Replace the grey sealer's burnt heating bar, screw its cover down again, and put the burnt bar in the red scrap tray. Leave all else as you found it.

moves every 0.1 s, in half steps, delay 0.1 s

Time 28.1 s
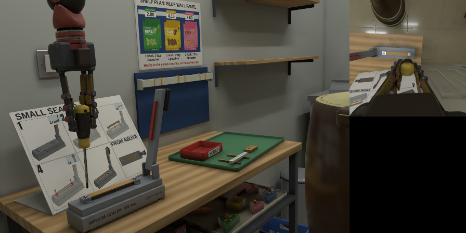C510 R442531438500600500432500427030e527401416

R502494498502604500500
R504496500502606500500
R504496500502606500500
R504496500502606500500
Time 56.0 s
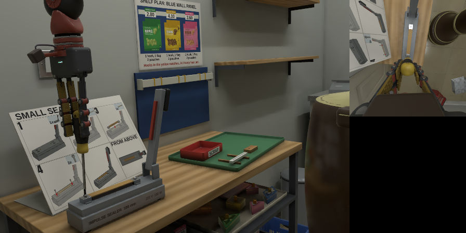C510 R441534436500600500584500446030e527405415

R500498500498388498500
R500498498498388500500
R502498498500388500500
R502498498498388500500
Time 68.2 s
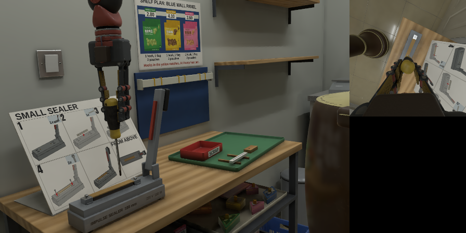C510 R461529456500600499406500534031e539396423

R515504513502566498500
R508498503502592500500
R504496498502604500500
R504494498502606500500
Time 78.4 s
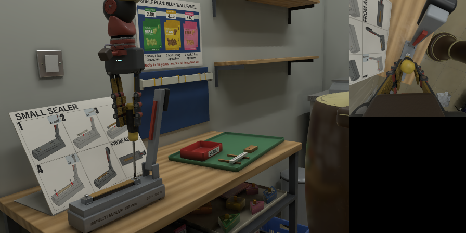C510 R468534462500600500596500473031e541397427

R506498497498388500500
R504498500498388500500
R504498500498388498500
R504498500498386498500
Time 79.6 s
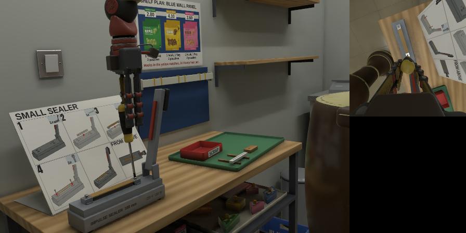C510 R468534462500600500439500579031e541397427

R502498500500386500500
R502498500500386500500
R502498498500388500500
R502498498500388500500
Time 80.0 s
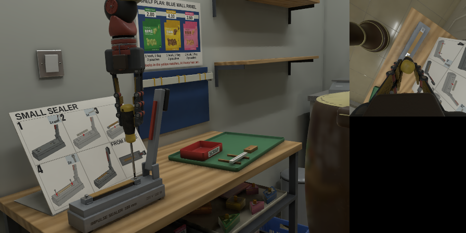C510 R468534463500600500400500508031e541397428

R502498498500386500500
R502498498498386500500
R502498498498396500500
R502498498500434500500
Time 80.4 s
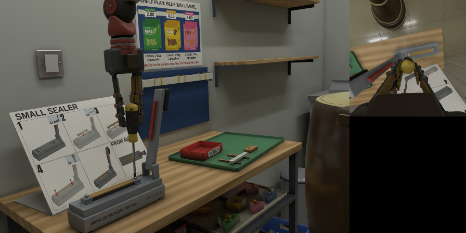C510 R467534462500600500427500432031e541397428

hold
R504498500500496500500
hold
hold
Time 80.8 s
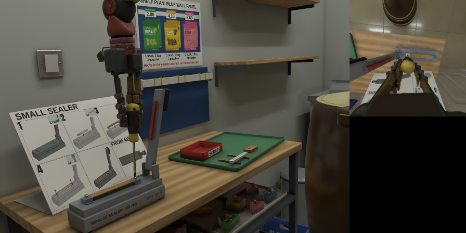C510 R467534462500600500442500419031e541397427

R504494498
R504492498502508500500
R504490500502548500500
R504492502502590498500
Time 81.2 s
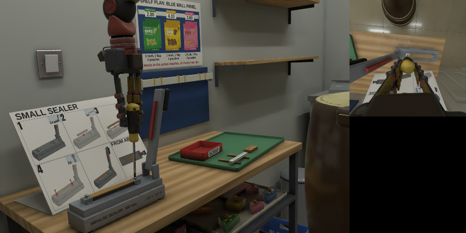C510 R467534462500600500437500422031e541397427

R504494502502610498500
R504496500502612500500
R506496497502612500500
R506496497502612500500
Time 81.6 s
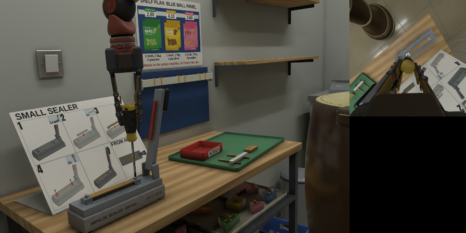C510 R468533463500600500400501491031e541397427

R504496498502612500500
R504496498502612500500
R504496498500612500500
R504496498500612500500
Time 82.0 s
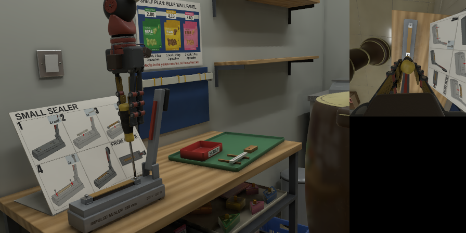C510 R468533462500600500426500567031e541397427

R504494498502614500500
R504496498502614500500
R504496498502612500500
R504496498500612500500
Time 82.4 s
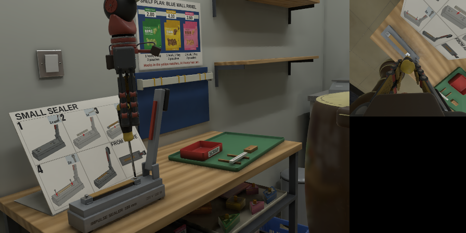C510 R468534462500600500500500600031e542396427

R502494498500612500500
R502496498502614500500
R502496498502614500500
R502496496502612500500
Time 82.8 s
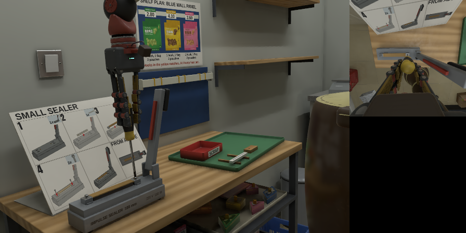C510 R468533462500600500574500567031e541396427

R502494498500612500500
R502496500502612500500
R502496500502614500500
R500496498502614500500
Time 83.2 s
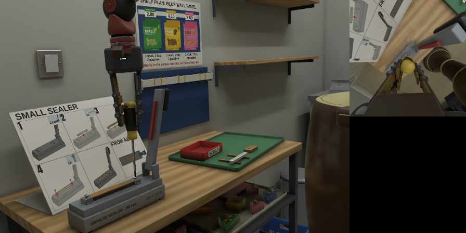C510 R468533462500600500600500491031e541396427

R500496500502612500500
R502496500502604500500
R504500500500566500500
R504502500500518502500
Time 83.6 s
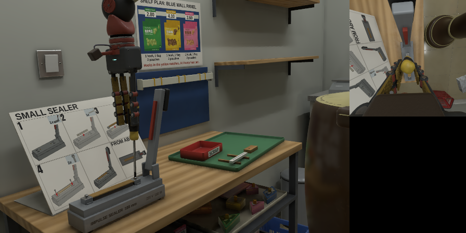C510 R467533462501600500565500424031e541397427

R504502498500458502500
R504500498500412500500
R504500498500390500500
R504498498498386500500
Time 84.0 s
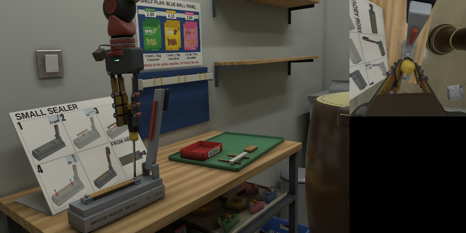C510 R467534462500600500589500454031e541397427

R506498499498386500500
R506498499498388500500
R506498499498388500500
R506498499498388500500
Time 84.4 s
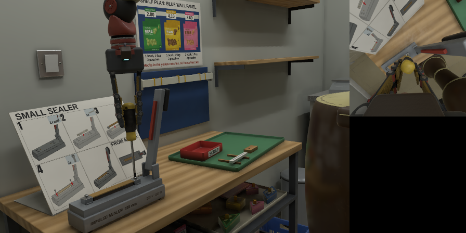C510 R468534462500600500594500534031e541397427

R506498499498388500500
R506498499500386500500
R504498500500386500500
R504498500500388498500
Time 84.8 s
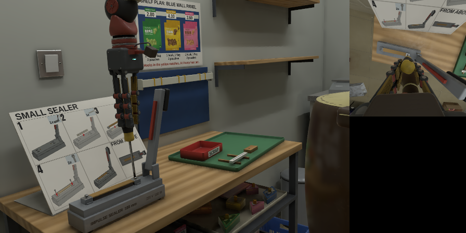C510 R468534462499600500537500593031e542396427

R502498502500388498500
R504498502498386500500
R504498502498386500500
R502498500500388500500
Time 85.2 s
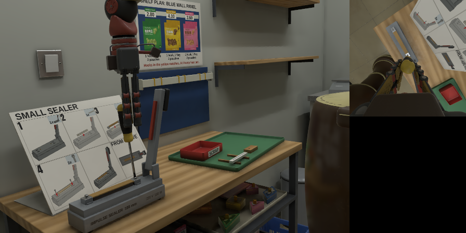C510 R468534462500600500457500590031e541397427

R502498498500388500500
R502498500500388500500
R502498500500386500500
R502498500500386500500
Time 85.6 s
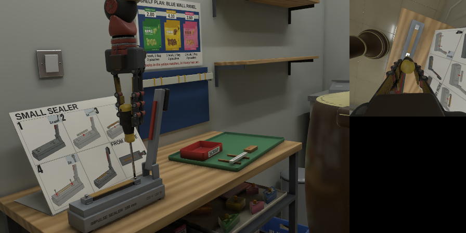C510 R468534462500600500404500529031e541397428

R502498498500388500500
R502498498500388500500
R502498498500388500500
R502498498500394500500
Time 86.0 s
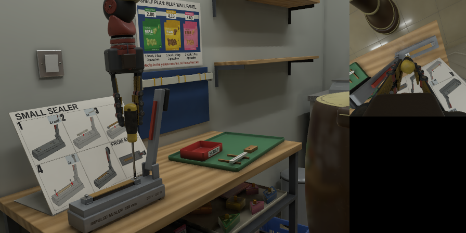C510 R467534462500600500414500448031e541397428

R504498498500432500500
hold
hold
hold
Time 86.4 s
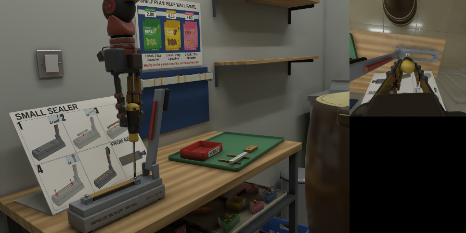C510 R467534462500600500442500419031e541397427

R504494500
R504492500500508500500
R504492500500546500500
R504492500502588500500
R504494500502610498500
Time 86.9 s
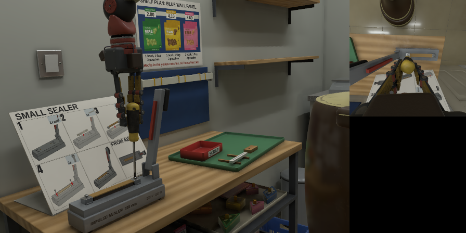C510 R467534462500600500431500428031e541397427

R504494500502612498500
R504496500502612500500
R504496500502612500500
R506496497502612500500
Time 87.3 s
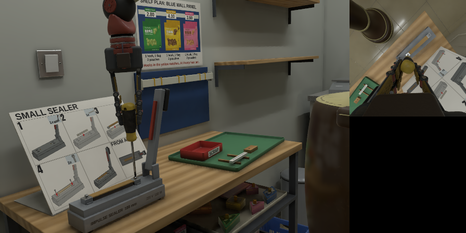C510 R468533463500600500400500501031e541397427

R506496497502612500500
R506496497502614500500
R504496498500614500500
R504496498500612500500
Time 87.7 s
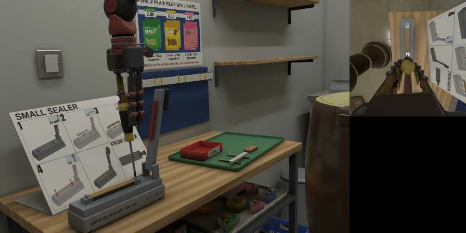C510 R468533462500600500433500575031e542396427

R504496498500612500500
R504496498502612500500
R502496496502614498500
R502496496502614498500
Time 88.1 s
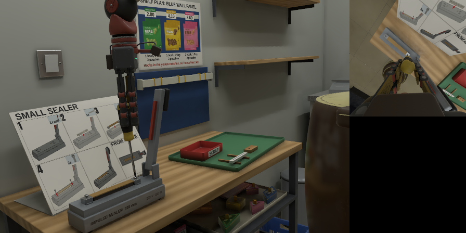C510 R468533462500600500510500599031e542396427

R502496498502612500500
R502496498502612500500
R502496498500612500500
R502496498500612502500
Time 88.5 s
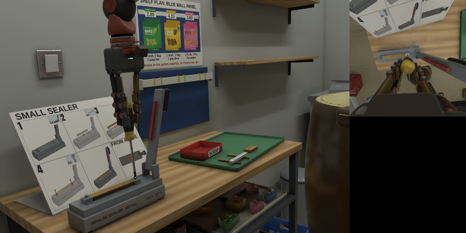C510 R468533462501600500580499559031e541396427

R502496500502614500500
R502494500502614500500
R502496498502612500500
R502496498502612500500
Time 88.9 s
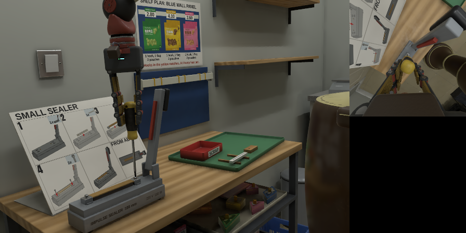C510 R467533462501600500598499480031e541397427

R502496500502606500500
R502500500500566500500
R502502500500516500500
R504502498500458500500
